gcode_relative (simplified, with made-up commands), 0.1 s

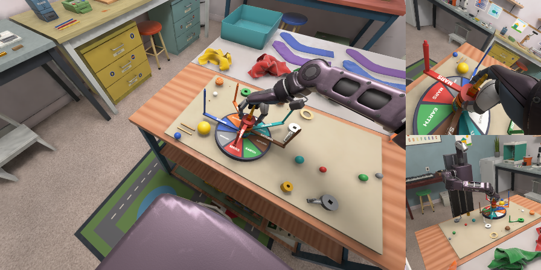R 449 104 117, -26 -1 -96, -6 100 0, 37, tips 13 13 105, 20 63 105, 5 63 105, -9 36 47, -19 35 42. Base. Camera 107 40 514, 43 32 -85, 59 -80 0

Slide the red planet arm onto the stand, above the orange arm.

G91 G1 X-0.3 Y0.1 Z-4.4 A0.0 B0.0 C0.0 S21.7
